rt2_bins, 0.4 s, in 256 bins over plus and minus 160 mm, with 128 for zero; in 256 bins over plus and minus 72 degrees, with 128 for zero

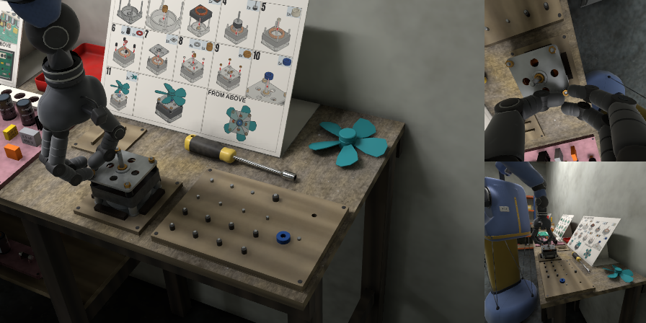R 557 3 65, -1 0 -100, -80 -60 1, 0, tips 0 -12 159, 15 13 161, -15 4 157. Camera 787 -917 766, 2 79 -62, 99 -9 -7

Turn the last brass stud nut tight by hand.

0 126 125 129 128 128 197 240 128 125 128 128 129 127 128 135 128
